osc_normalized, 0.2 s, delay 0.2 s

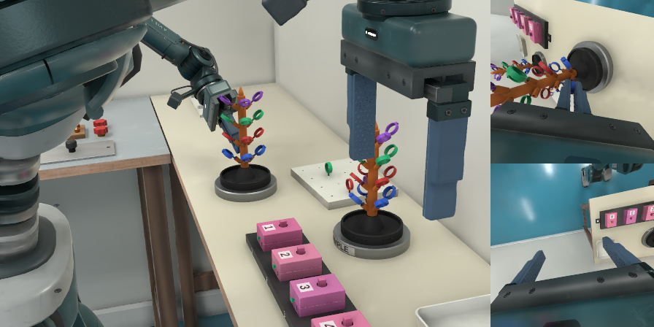R 315 -363 324, 0 0 -100, 0 100 0, 110. L 381 381 83, 23 -72 -66, 4 68 -73, 8. Base. Camera 88 -767 515, 24 90 -37, 96 -27 -5

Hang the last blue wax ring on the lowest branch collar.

[0.000, 0.000, 0.000, 0.000, 0.000, 0.000, -1.00, 0.001, -0.004, 0.000, 0.002, 0.011, -0.013, 0.68, 0.000, 0.000, 0.000]
